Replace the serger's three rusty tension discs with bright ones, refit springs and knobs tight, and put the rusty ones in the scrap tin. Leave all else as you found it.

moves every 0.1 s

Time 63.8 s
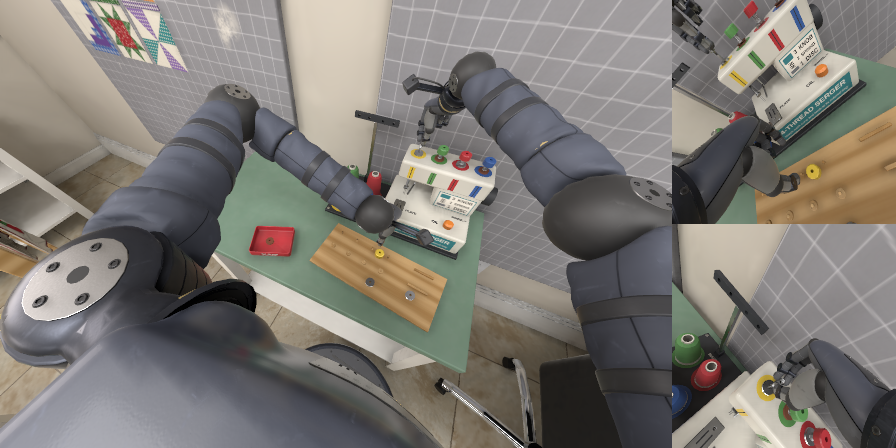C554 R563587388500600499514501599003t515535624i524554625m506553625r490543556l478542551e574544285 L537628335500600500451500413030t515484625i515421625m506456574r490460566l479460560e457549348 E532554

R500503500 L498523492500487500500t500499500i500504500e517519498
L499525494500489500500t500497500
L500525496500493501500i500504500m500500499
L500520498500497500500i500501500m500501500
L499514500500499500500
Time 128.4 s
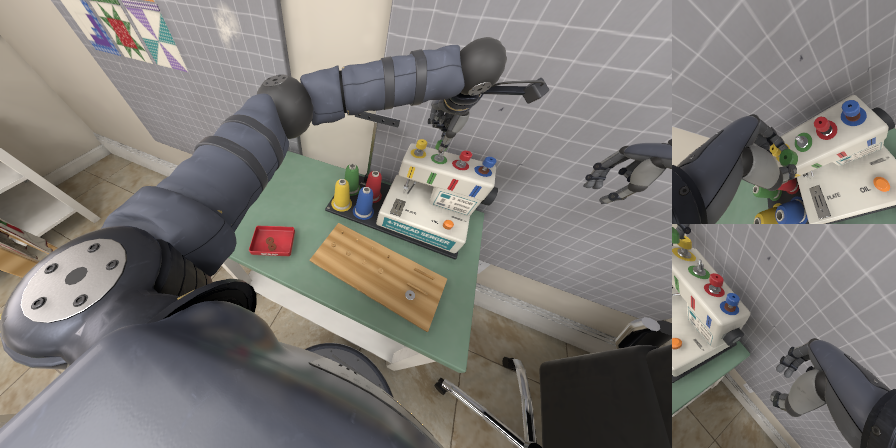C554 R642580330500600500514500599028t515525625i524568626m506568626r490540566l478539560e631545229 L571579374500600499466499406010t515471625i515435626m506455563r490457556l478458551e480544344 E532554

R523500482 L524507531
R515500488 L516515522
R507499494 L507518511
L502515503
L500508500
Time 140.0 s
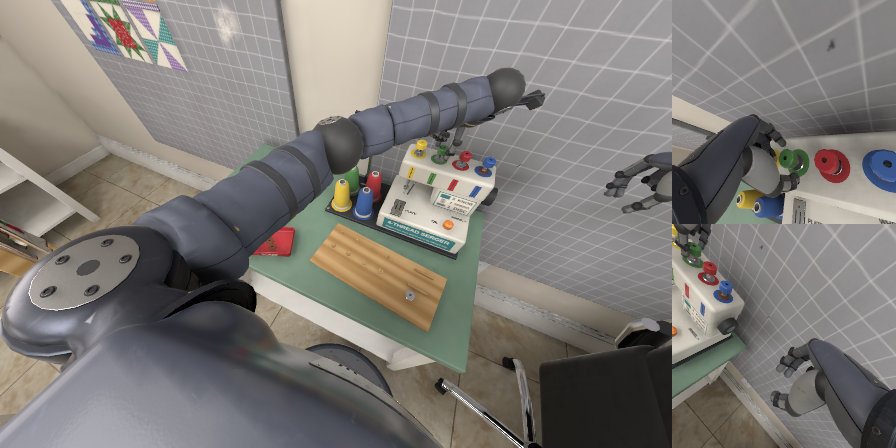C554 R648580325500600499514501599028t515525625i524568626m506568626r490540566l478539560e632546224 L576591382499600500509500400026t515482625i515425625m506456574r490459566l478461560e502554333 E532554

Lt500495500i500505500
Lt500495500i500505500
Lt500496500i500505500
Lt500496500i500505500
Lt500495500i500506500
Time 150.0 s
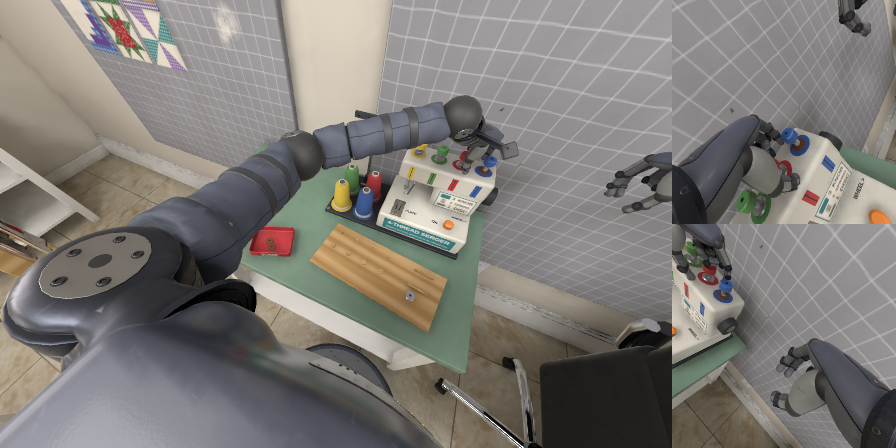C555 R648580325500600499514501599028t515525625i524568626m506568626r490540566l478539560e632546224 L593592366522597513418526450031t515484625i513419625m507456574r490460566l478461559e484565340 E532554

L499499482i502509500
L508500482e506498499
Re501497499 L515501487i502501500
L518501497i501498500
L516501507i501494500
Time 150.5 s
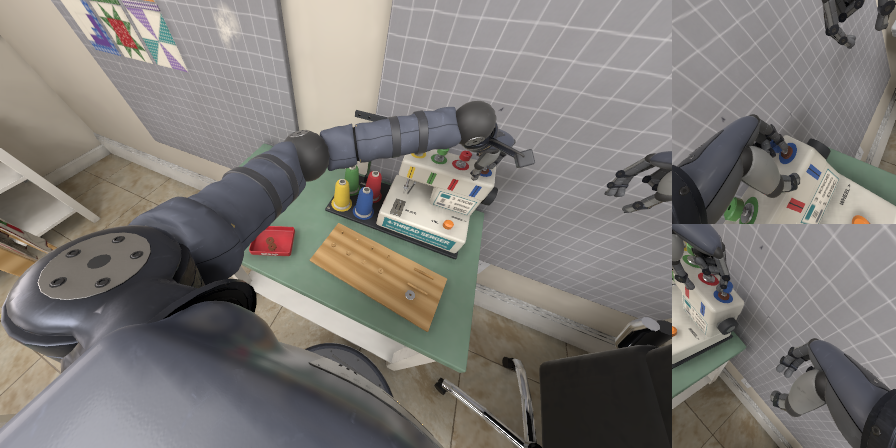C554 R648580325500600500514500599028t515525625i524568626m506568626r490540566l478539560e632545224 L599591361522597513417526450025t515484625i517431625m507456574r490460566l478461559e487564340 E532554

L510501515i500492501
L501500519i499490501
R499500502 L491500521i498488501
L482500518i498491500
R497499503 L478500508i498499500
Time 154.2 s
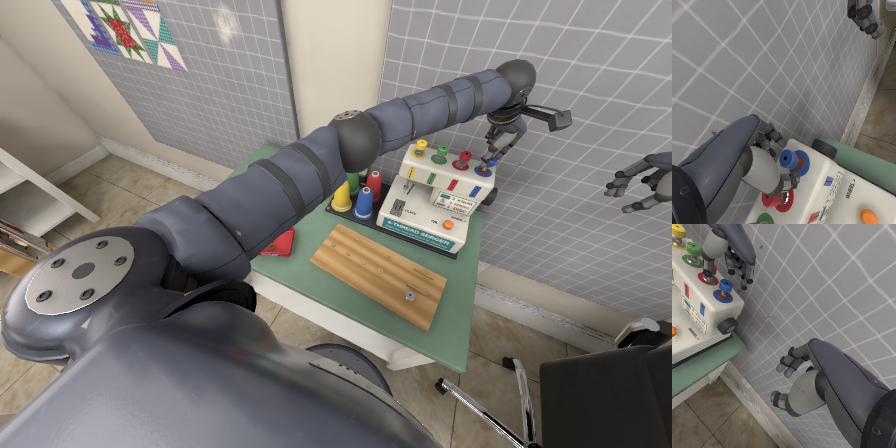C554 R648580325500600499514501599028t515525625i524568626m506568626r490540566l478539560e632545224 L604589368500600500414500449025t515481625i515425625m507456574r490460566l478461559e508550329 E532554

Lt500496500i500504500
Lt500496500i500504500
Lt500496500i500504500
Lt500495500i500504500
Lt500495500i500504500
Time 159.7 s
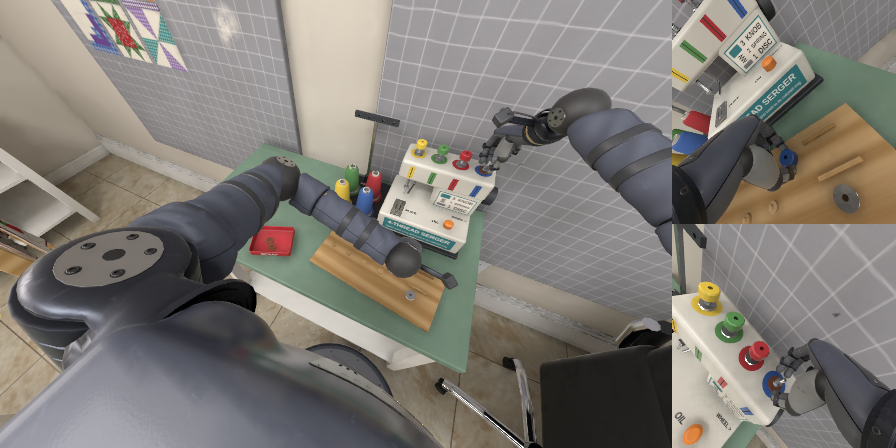C554 R604594368500600499514501599023t515528625i524566626m506566626r490540566l478539560e609549265 L552648321500600500449499414011t515471624i515435625m507455563r490457556l478458551e471579339 E532554

Rt500506500i500494500m500494500 Lt500502500i500498500
Rt500506500i500494500m500494500 Lt500503500i500497500
Rt500505500i500494500m500494500 Lt500503500i500496500
Rt500505500i500493500m500494500 Lt500508500i500493500m500501503r500501502l500501501
Rt500506500i500493500m500494500 Li500493500m500501507r500504504l501502505
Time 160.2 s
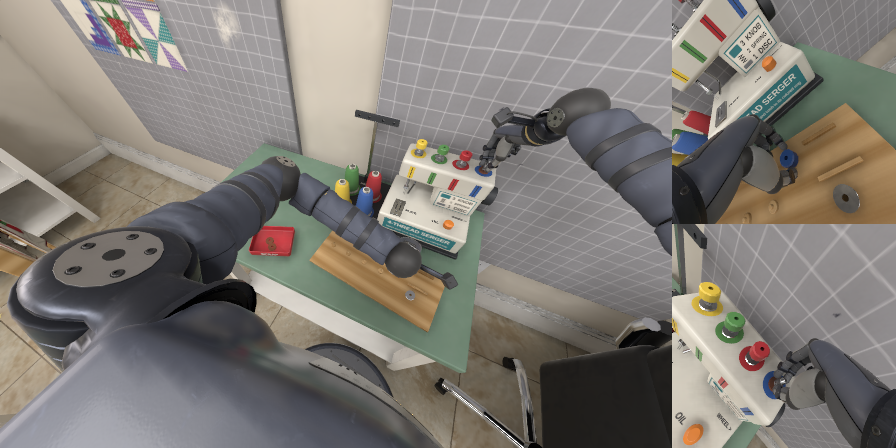C554 R604594368500600499514501599006t515535625i524557626m506557626r490540566l478539560e609549265 L552648321500600500449499414020t515477624i515429625m507456564r490457557l478459551e471579339 E532554

Rt500506500i500493500m500494500 Lm499501509r500501505l500501504
Rt500503499i499498499m500498499 Lr500501503l501502504
Rt501508497i498497498m500497497r500501499l501500499 Lm499500505r500499505l500501504
Rt501512495i498495497m500495496r500500497l501500497 Lm500500503l501501504
Ri499498497m500496497 Ll500499503
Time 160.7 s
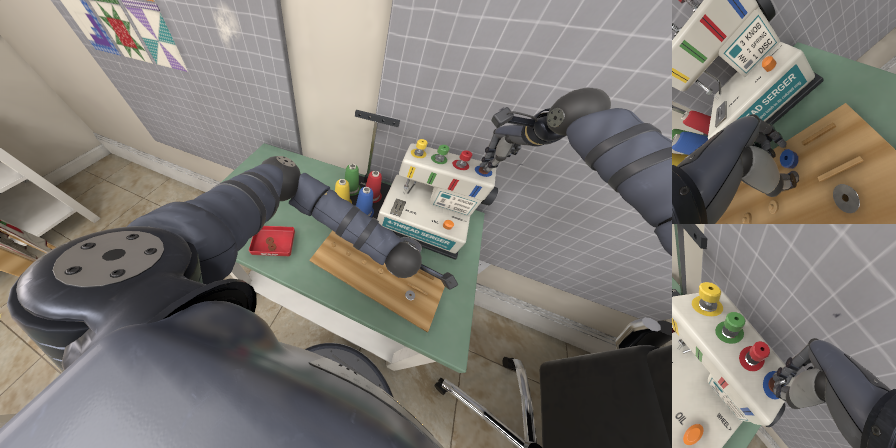C554 R604594368500600499514501599003t514536625i523552626m506555625r490540564l479539558e609549265 L552648321500600500449499414025t515481624i515425625m506457573r490459564l479461558e471579339 E532554

R500496500t502510496i500499498m500497498r500500497 L500498500r500500502l501500502
R500488500t502509497r500500497l501500497 L500496500l500500501
R500482500i499496498e500488501 L500492500r500501501
R500479500r500500497 L500489500r500501501
R501475499r500500497l500500498 L500485501
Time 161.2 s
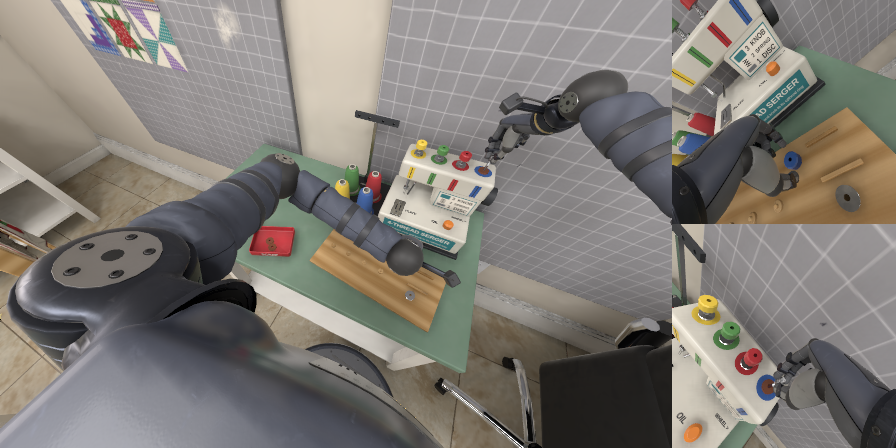C554 R604586368500600499514501599003t515537624i524555626m506556625r490540560l479539554e609545265 L553645321500600500449499414025t515481624i515425625m506457574r490460566l478461560e471577340 E532554

R504469496 L500481501500501500500e500488505
R513471487r500501498l500501498 L503477501500503500500e501484506
R526485474r500501498 L506473501500505500500e501483506
R536497465 L510471502500507500500e502482506
R539502462r499501499l500501499 L515471504500509500500e503482505
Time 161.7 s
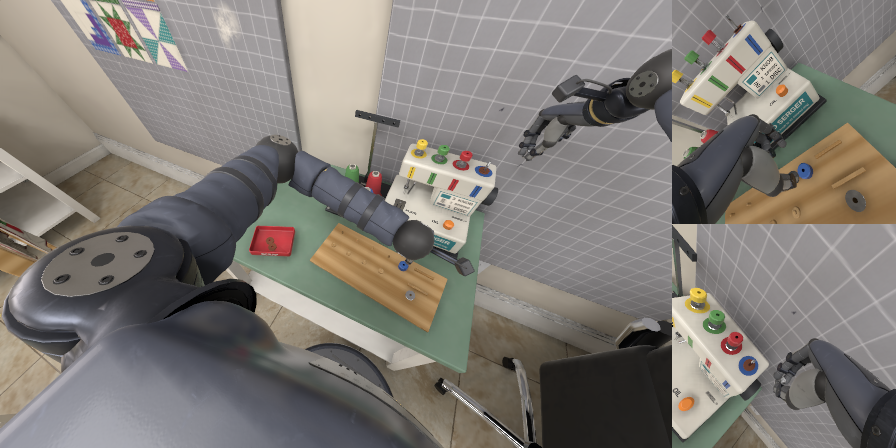C554 R616576356500600500514500599003t515537624i524555626m506556625r490541557l479540552e617541256 L556630322500600500441500419025t515481624i515425625m506457574r490460566l478461560e472569343 E532554

R539504463 L518473506500510500500e505481504
R538505464 L521475507500510500500
R537505463r500501499l500501499 L522478507500510500500
R537504463e516503464 L521480507500508500500e505493501
R536504465e513501467 L519484506500506500500e509489500
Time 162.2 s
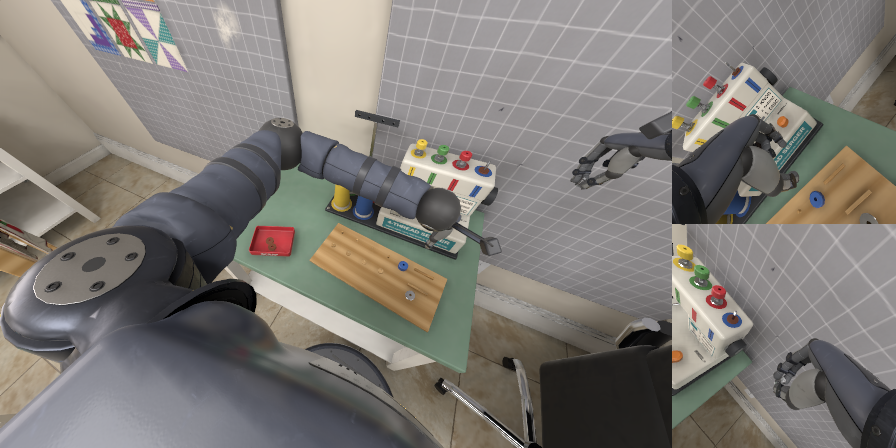C554 R637579335500600500514500599003t515537624i524555626m506556625r490542556l478542551e629544235 L567618326500600500428499431025t515481624i515425625m506457574r490460566l478461560e475561344 E532554

R532503468r500502499 L516487505500505500500
R525503475 L511489504500504500500
R518502482 L508492503
R511501490 L505495503
R505500496 L502498501500500499500
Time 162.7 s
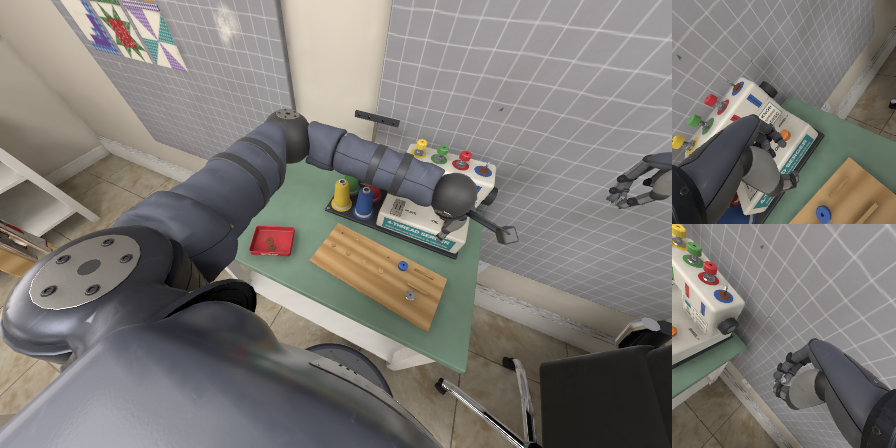C554 R648580325500600500514500599003t515537624i524555626m506556625r490543556l478542551e632546224 L573613328499600500425499434025t515481624i515425625m506457574r490460566l478461560e479557344 E532554

L500500500
hold
hold
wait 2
Lt500504501i500496501
Lt500513501i499486501
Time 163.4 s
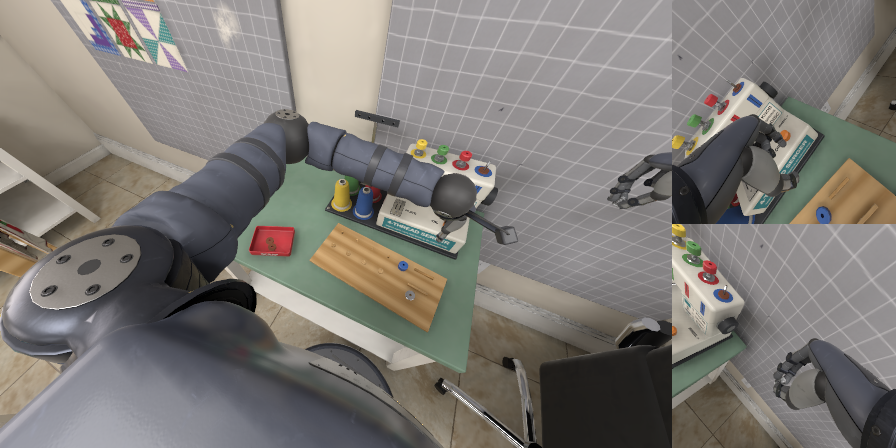C554 R648580325500600499514501599003t515537624i524555626m506556625r490543556l478542551e632546224 L573613328500600500425500434028t514483625i515423626m506457574r490460566l478461560e479557344 E532554

Lt500523500i500476500
Lt501526498i501475498
Lt501520497i501483497
hold
Lt500504499
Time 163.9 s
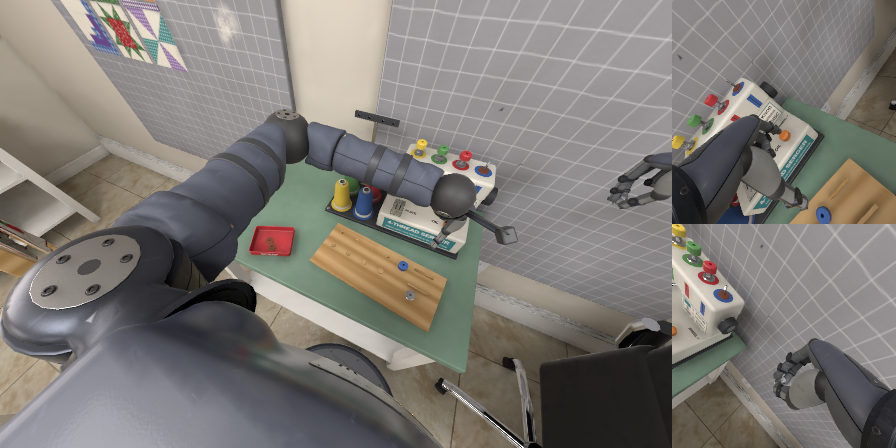C554 R648580325500600499514501599003t515537624i524555626m506556625r490543556l478542551e632546224 L573613328500600500425500434071t515512623i515395624m506457574r490460566l478461560e479557344 E532554

hold
hold
L503493504t500487502i500507502
L507485510t500488502i500511502
L512476515t500489501i500511501
Rt500508498i499495498m500496499 L516470518t500492498i500512496
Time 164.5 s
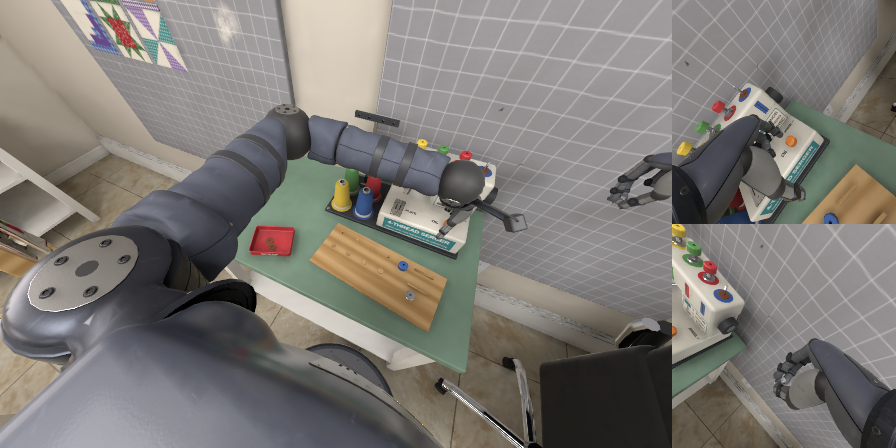C554 R648580325500600499514501599003t515537624i524555626m506556625r490543556l478542551e632546224 L576607332500600500425500434055t515501625i515405626m506457574r490460566l478461560e480554344 E532554

L518465521t500491492i500510491e512478498
L520462524t500489487i501513483
L521461525t501489484i501511486
L521464527t501489488i501510491
L523469531t499497497i499501499
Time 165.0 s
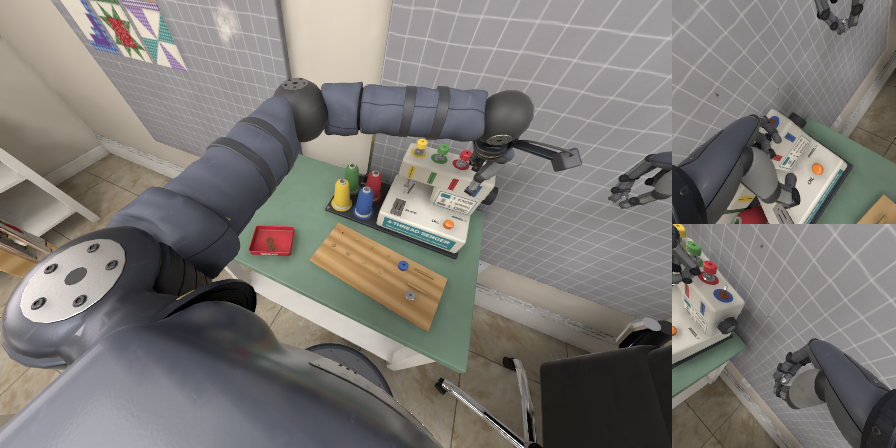C554 R648580325500600499514501599003t515537624i524555625m507556626r490543556l478542551e632546224 L587587345500600499425499434029t516485609i516424608m506457574r490460566l478461560e488543341 E532554

L525475534t499495498i500503498m500500498r500500498l501499498
L526485538t500497499i500502500m500500501r500500501l501500500
L526495540i501504498m500500501r499500500e531496482
L523512535i500501500r500500501
L518526528i500502499m500500499
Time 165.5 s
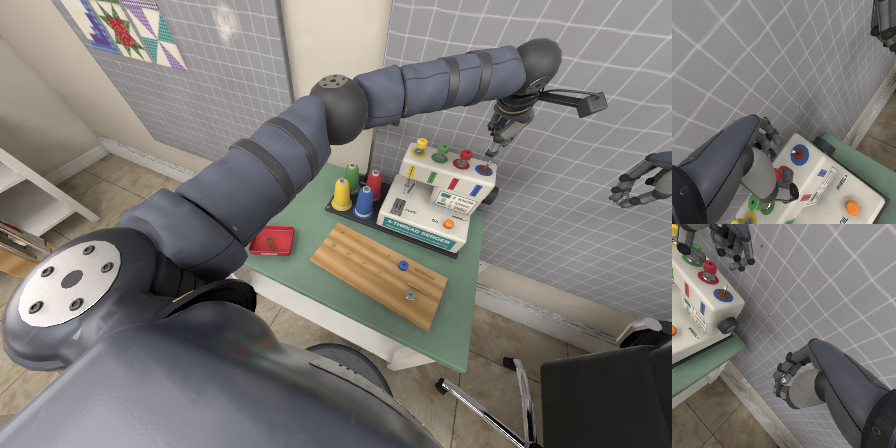C554 R648580325500600499514501599003t515537624i524555625m507556626r490543556l478542551e632545224 L601581365500600499424499434022t516480607i517428607m506457574r490460566l479461559e504540332 E532554

L510535516i500499501m500500499
R499500500 L503537506t500500499i500502500
L499530501i500499501m500500501
L499521500i500499500
L500513500
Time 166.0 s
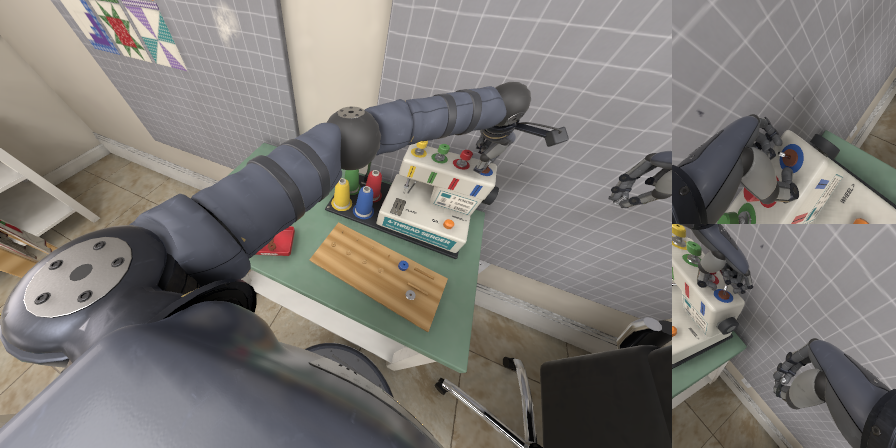C555 R648579325500600499514501599003t515537624i524555625m507556626r490543556l478542551e632545224 L603597369500600500425500434022t516479606i517427608m506457574r490460566l479461559e508549329 E532554

L500509499
L500505499
Lt500500501
hold
hold
Ri499496499m499495498
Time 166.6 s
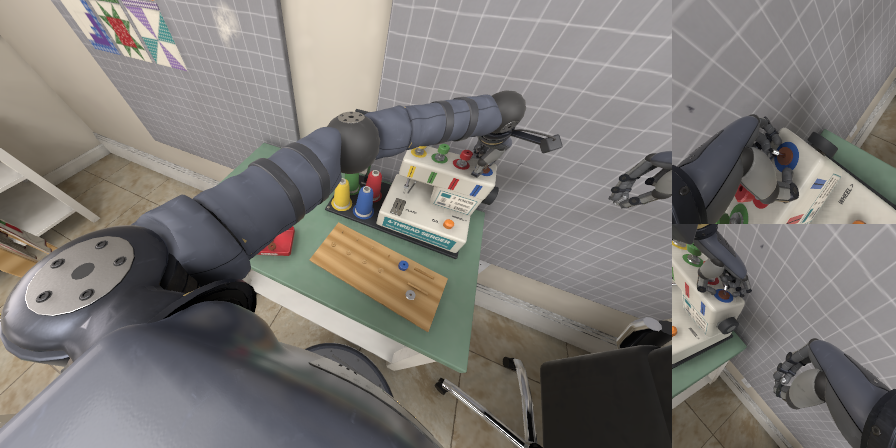C554 R648580325500600499514501599003t515537624i524555625m507556626r490543556l478542551e632546224 L603600369500600500425500434023t516480607i517427607m506457575r490460566l479461559e508551329 E532554

hold
Lt501495500i500505501
hold
Rt501509497 L500501500
Lt501497500i501505500
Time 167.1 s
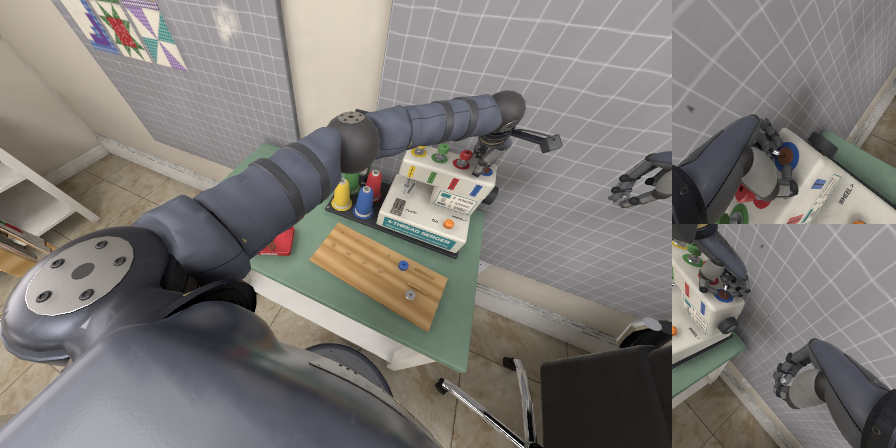C554 R648580325500600499514501599003t515537624i524555626m506556626r490543556l478542551e632546224 L603600369500600500425500434016t517475607i517431608m506457575r490460566l479461559e508551329 E532554

Ri499495498 Li500505500
Rt501509497m500495497 Li500505500
Lt500498499i500505500
Lt500497499i501505500
Lt500498500i500499500
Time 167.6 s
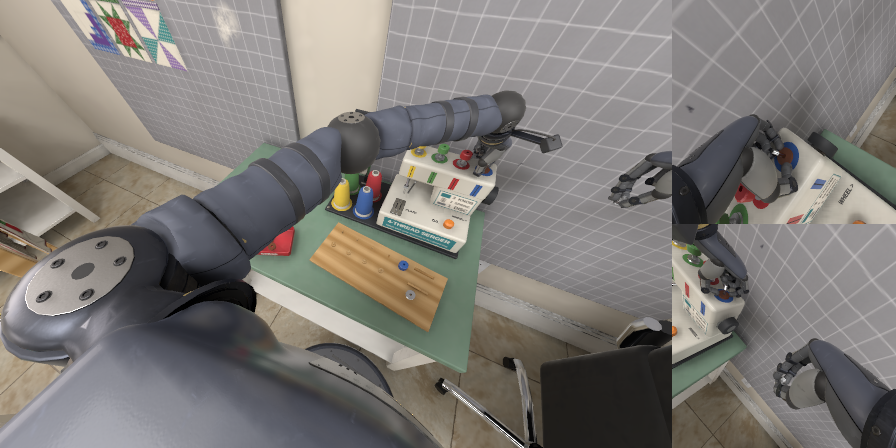C554 R648580325500600499514501599002t515537624i524554625m506556625r490543556l478542551e632546224 L603600369500600500425500434011t517473606i518437608m506457574r490460566l479461559e508551329 E532554

Lt500499499i500501499m500500499
Lt500497499i500503499m500500497r500500497l500500498
Lt500498499
L500496500t500497499i501505499m500500497r500500497l501500497
L500489500m500500497r500500497l501500497
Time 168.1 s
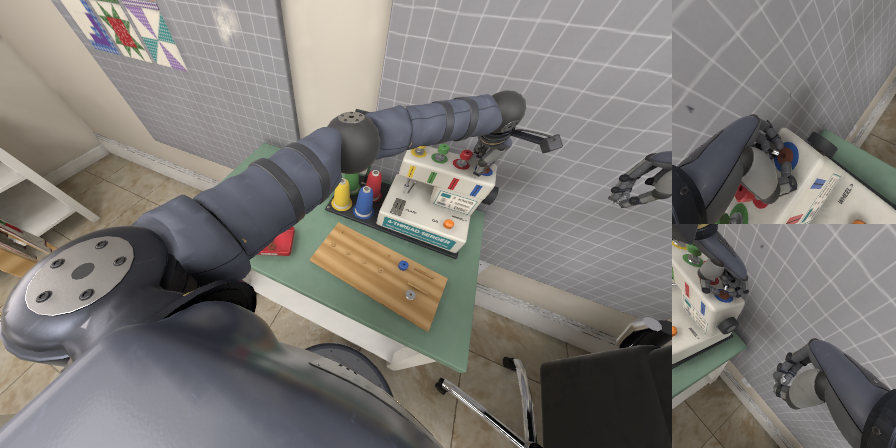C554 R648580325500600499514501599002t515538624i524554625m506556625r490543556l478542551e632546224 L603599369500600500425500434010t517471606i518436608m506457571r490460563l479461557e508550329 E532554

L500482500m500500497r500500497
L500479500m500500497r500500497l500500498
L499477500e501484501
L500473500m500500497r500499498l500499498
L493472496500501500500
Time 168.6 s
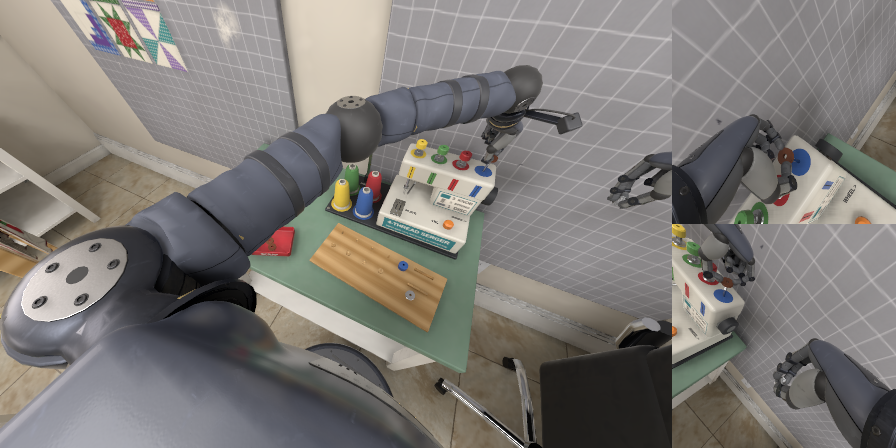C554 R648580325500600500514500599002t515538624i524554625m506556625r490543556l478542551e632546224 L603588369500600500425500434009t518471607i518436608m506456567r490460560l479461554e508544329 E532554

L481472489500503500500
L468479484500504500500m500499498r499499499l500499499
L458493478500504500500
L452505477499505500500
L450511479499506501500e445506520
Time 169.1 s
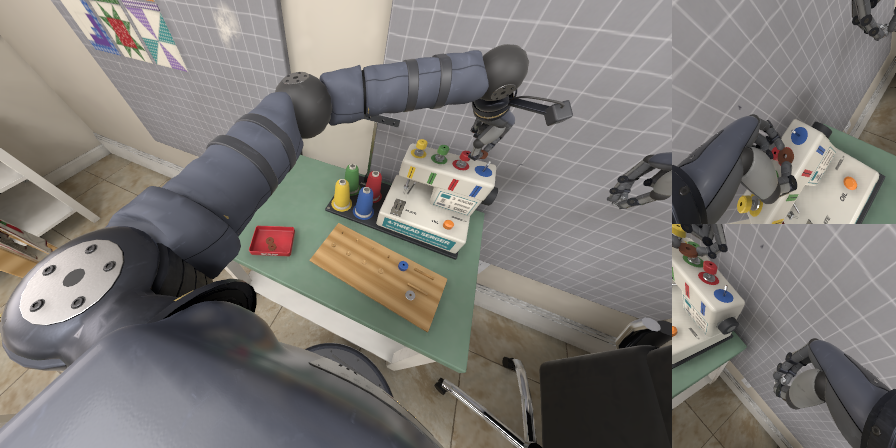C554 R648580325500600499514501599002t515538624i524554625m506556625r490543556l478542551e632546224 L586581360501600501420501440010t518471607i518436608m506455564r490459558l479459553e485542342 E532554

L450513484499506501500e447505515
L449515489499506501500
L448518493499506501500
L448519497499507500500
L448519499499507500500
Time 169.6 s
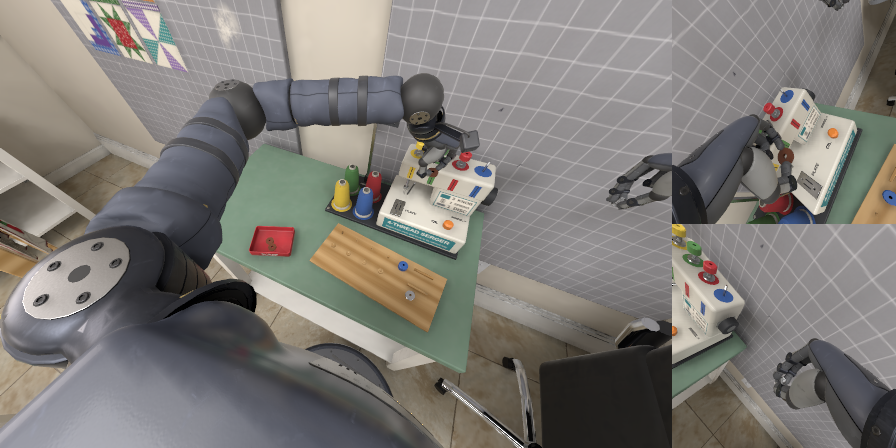C554 R648581325500600499514501599002t515538624i524554625m506556625r490543556l478542551e632546224 L558590354500600500414500450010t518471607i518436608m506455564r490459558l478459553e456547348 E532554

L449519499499507501500
L449519498499508501500e447505491
L449518498500508500500e448503487
L449518499500507500500e448504483
L449518499499507500500
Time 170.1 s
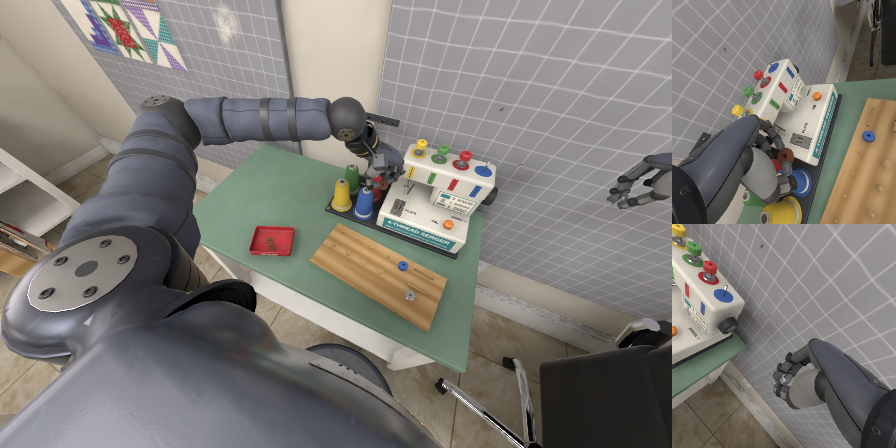C554 R648580325500600499514501599002t515538624i524554625m506556625r490543556l478542551e632546224 L529600354500600500407500462010t518471607i518436608m506455564r490459558l478459553e426551342 E532554

L450519499499508500500
L450519499500508500500
L450518499500507501500
L450518499500507501500
L449519499500507500500
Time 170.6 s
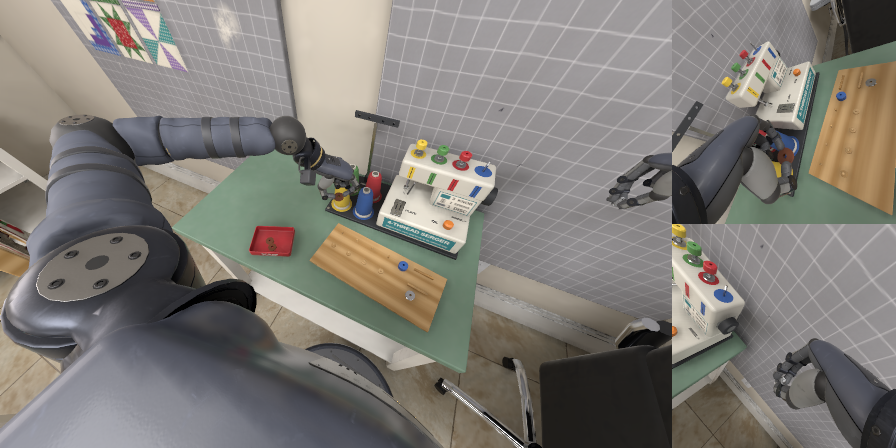C554 R648581325500600499514501599002t515538624i524554625m506556625r490543556l478542551e632546224 L501610354500600500403500476010t518471607i518436608m506455564r490459558l478459553e402551327 E532554

L449519499499507500500
L449518499499507501500
L450518500500507501500
L450518500500507500500
L450519499500506500500
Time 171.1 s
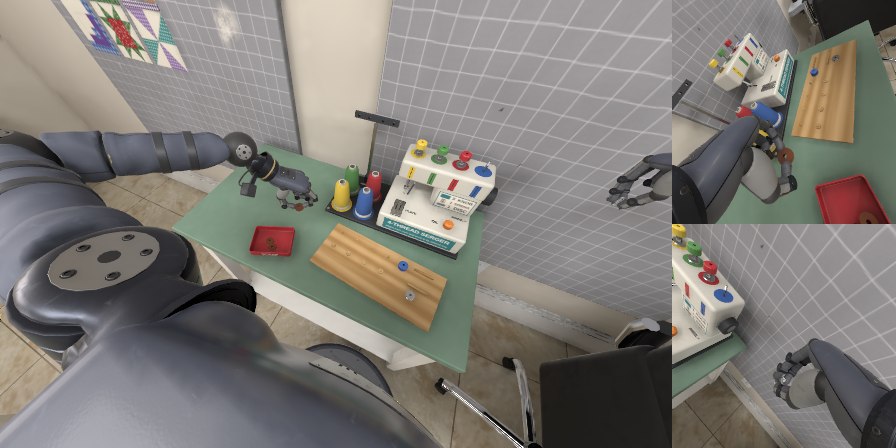C554 R648581325500600499514501599002t515538624i524554625m506556625r490543556l478542551e632546224 L473620353500600500401500488010t518471607i518436608m506455564r490459558l478459553e387546311 E532554

L452523499500505500500
L457530499500505500500
L467538499500505501500
L480545500500505501500
L490545500
